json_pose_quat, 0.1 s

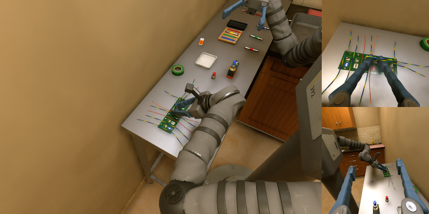R 318 -348 1137, 27 96 -7, 96 -27 5, 124. L 483 -53 888, 71 -17 -68, -23 -97 0, 13. Camera 364 403 1539, 23 -55 -80, -94 -33 -4
{"right": {"position": [0.318, -0.348, 1.137], "rotation": [0.399, -0.572, -0.455, -0.553], "gripper": 0.124}, "left": {"position": [0.483, -0.053, 0.888], "rotation": [0.047, 0.911, -0.105, 0.396], "gripper": 0.013}}

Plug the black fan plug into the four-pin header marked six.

{"left": {"gripper": 0.000}}
